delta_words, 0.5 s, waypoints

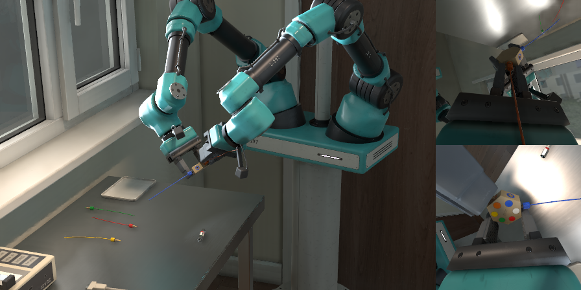R -74 714 1810, 54 77 -35, -80 33 -50, 44. L -41 667 1782, -63 65 43, -77 -42 -49, 15. Camera 1611, -1 34 94, 100 2 0

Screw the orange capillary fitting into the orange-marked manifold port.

R right 0 tipaway 0 close 10 L left 8 near 11 tipaway 37 ccw 39 tipright 25
